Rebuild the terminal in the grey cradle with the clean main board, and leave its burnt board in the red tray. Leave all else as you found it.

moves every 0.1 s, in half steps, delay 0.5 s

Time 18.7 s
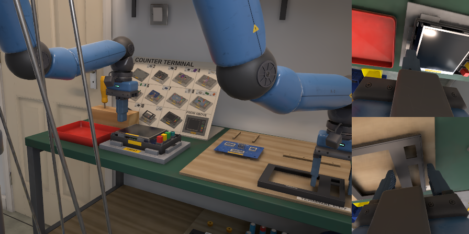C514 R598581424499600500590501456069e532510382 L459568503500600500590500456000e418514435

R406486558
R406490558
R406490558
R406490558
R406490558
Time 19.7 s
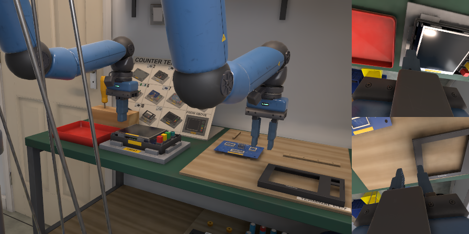C514 R558566449500600500590500456030e514515383 L459568503500600500590500456000e418514435

R405492556
R405492556
R404494554
R405498552
R417506544
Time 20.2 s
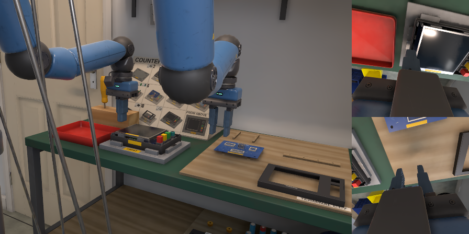C514 R532563465500600500590500456030e508514388 L459568503500600500590500456000e418514435

R432512534
R453524523
R471530514500500500500
R487520506
hold
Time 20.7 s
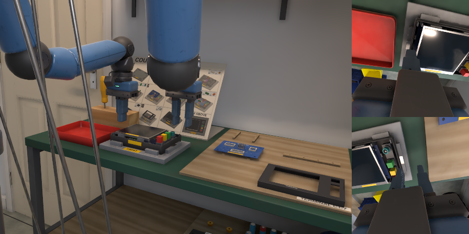C514 R506562479500600500590500456030e502511399 L459568503500600500590500456000e418514435

hold
hold
hold
R500516500 L500514500
R501530502 L502530499
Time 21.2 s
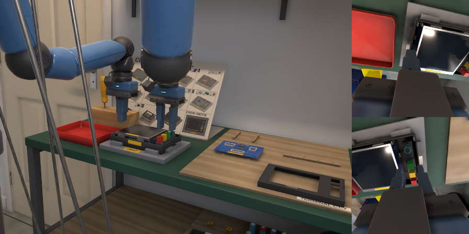C514 R497568484500600500590500456030e498508404 L459568503500600500590500456000e418514435

R501530502 L502532499
R498522501 L500522500
R496512502 L502510499
R495502503 L504502496
R493498504 L506500495
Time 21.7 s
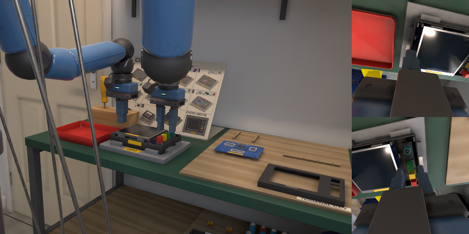C514 R497570484500600500590500456030e498508404 L459570503500600500590500456000e418514435

R493498504 L507500496
hold
hold
R496490502 L504490498
R497480499 L505480497
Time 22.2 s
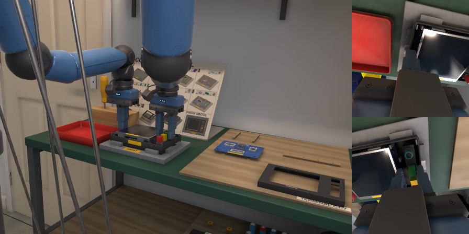C514 R496574485500600500590500456030e498508405 L460574502500600500590500456000e418514435

R503468496 L510470493
R513464489 L520464486
R531472478 L538470474
R549484464 L556482461
R563492455 L570492452
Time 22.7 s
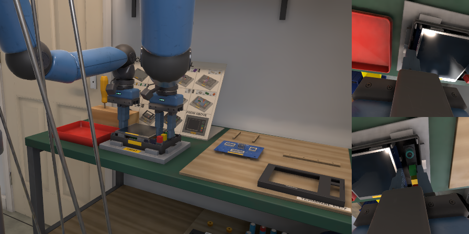C514 R496573485501600500590499456029e498508405 L461573502500600500590500456000e418514435

R569498450 L577498448
R573500448 L581500446
R573502448 L581500446499502498500
R571502449 L579500447
R571500449 L578500446
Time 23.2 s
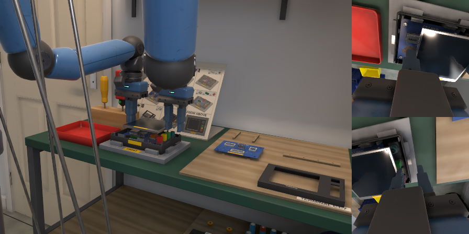C514 R505567479501600500590499456029e500510400 L469567496500600500590501456000e420514433

R573500448 L580498445499500498500
R573502448 L581498446
R573502448 L581500446
R569506450 L577504448
R559516457 L567514455
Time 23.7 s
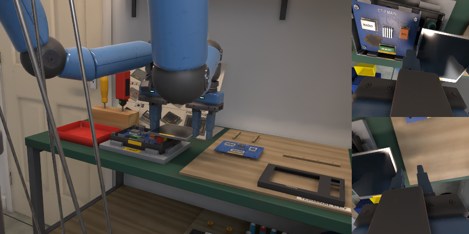C514 R525567465500600500590500456029e505515388 L490567482499600500589501455000e428513432

R544528467 L552526465
R528542479 L535540476
R516552487 L523548484
R505552493 L514548493
R499546498 L507544496
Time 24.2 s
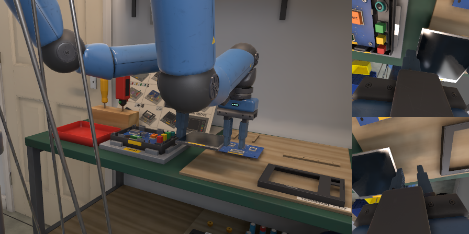C514 R545568451500600500590500456029e508516381 L510569468499600500589501455000e439508431

R496532502 L504532498
R496520502 L504518500
L504506500
R496502500
L504500498
